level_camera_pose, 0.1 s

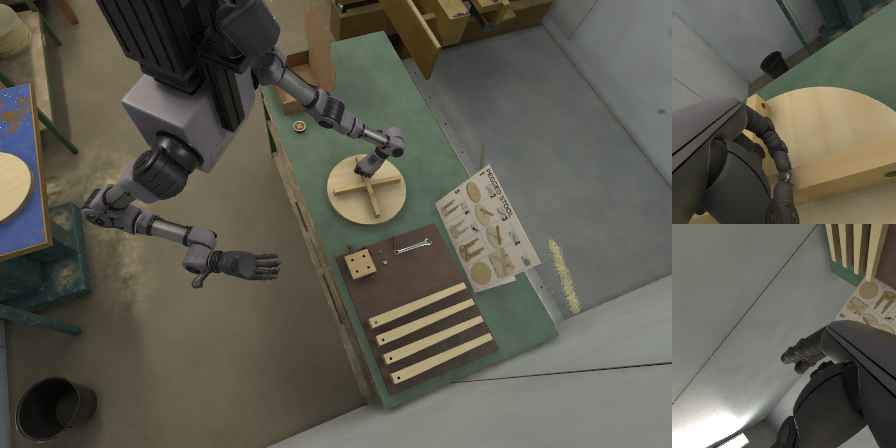R -160 1035 322, 56 -83 -7, 81 56 -18, 96, tips 15 -12 123, 26 105 124, 5 106 125, -16 106 122, -40 102 103. L 204 1484 892, 0 100 -1, 85 0 53, 1, tips 15 -35 107, 22 -57 109, 5 -45 63, -12 -43 56, -28 -40 51. Base. Camera 2409, 5 92 40, 100 -5 0
R460759330556417493581556482096t500500500i500500500m500500500r500500500l500500500 L551871473500600499585500553001t500500500i500500500m500500500r500500500l500500500 B500500500

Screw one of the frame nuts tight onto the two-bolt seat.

R460759331556417493581556482096 L551871473500600500587500550000t502494497i499508496m500501501
